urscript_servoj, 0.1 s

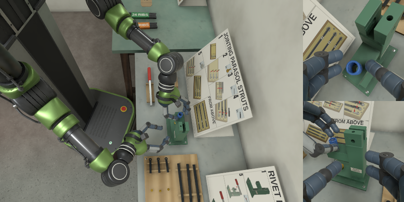R joints 24 -6 78 68 -101 -8, 475 -160 171, 69 62 -37, 66 -75 0, 32, tips 0 -25 145, 12 24 147, -12 24 147. L joints -26 3 84 34 -68 52, 525 -47 146, 60 -18 -78, -61 -74 -29, 31, tips 0 25 145, 12 -23 146, -12 -24 147. Torso joints 770. Base. Camera 469 -383 927, -9 41 -91, 96 29 4
servoj([0.4260, -0.1041, 1.3655, 1.1922, -1.7680, -0.1415]) # right
rq_move(191) # right
set_thumb([0.000, -0.025, 0.145]) # right
set_index([0.012, 0.024, 0.147]) # right
set_middle([-0.012, 0.024, 0.147]) # right
servoj([-0.4601, 0.0454, 1.4693, 0.5949, -1.1854, 0.9003]) # left
rq_move(191) # left
set_thumb([0.000, 0.025, 0.145]) # left
set_index([0.012, -0.023, 0.146]) # left
set_middle([-0.012, -0.024, 0.147]) # left
set_torso([0.770])
set_base([0.000, 0.000, 0.0000])

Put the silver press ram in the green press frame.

set_index([0.012, 0.024, 0.146]) # right
set_middle([-0.012, 0.024, 0.146]) # right
servoj([-0.4569, 0.0190, 1.5486, 0.5845, -1.2309, 0.9288]) # left
rq_move(190) # left
set_base([0.000, 0.000, -0.0002])
